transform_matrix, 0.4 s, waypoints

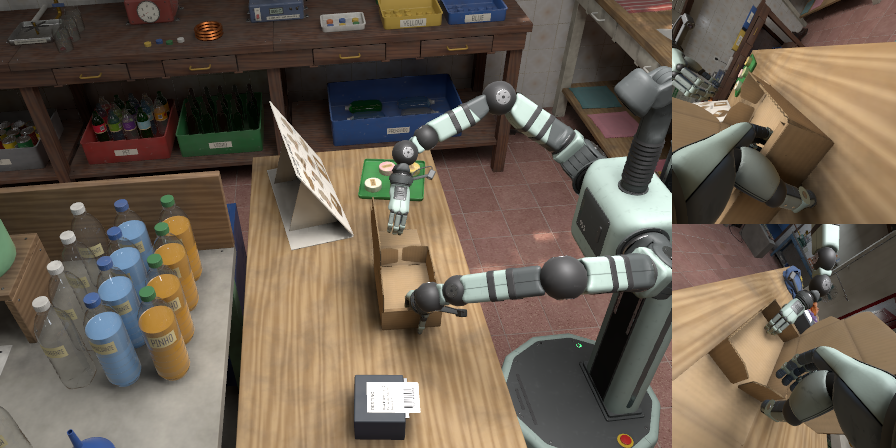R 595 -147 938, 16 4 -99, 19 98 7, 31, tips 12 17 105, 18 61 105, 4 61 105, -11 62 102. L 584 100 836, 12 3 -99, 4 100 3, 60, tips 12 -1 105, 17 -71 105, 3 -76 105, -11 -70 102. Base. Camera 831 1120 2069, -4 -75 -65, -99 9 -5
right matrix: -0.969 0.189 0.157 0.595 0.197 0.980 0.039 -0.147 -0.147 0.069 -0.987 0.938; gripper: 0.031; thumb: 0.012 0.017 0.105; index: 0.018 0.061 0.105; middle: 0.004 0.061 0.105; ring: -0.011 0.062 0.102
left matrix: -0.992 0.038 0.117 0.584 0.041 0.999 0.029 0.100 -0.116 0.033 -0.993 0.836; gripper: 0.060; thumb: 0.012 -0.001 0.105; index: 0.017 -0.071 0.105; middle: 0.003 -0.076 0.105; ring: -0.011 -0.070 0.102
base: 0.000 0.000 0.000

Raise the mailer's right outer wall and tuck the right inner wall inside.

right matrix: -0.969 0.192 0.153 0.592 0.202 0.978 0.051 -0.164 -0.140 0.080 -0.987 0.942; gripper: 0.040; thumb: 0.012 0.013 0.105; index: 0.018 0.066 0.105; middle: 0.004 0.066 0.105; ring: -0.011 0.066 0.102
left matrix: -0.993 0.031 0.112 0.584 0.038 0.997 0.063 0.102 -0.110 0.066 -0.992 0.819; gripper: 0.059; thumb: 0.012 -0.002 0.105; index: 0.017 -0.071 0.106; middle: 0.003 -0.077 0.105
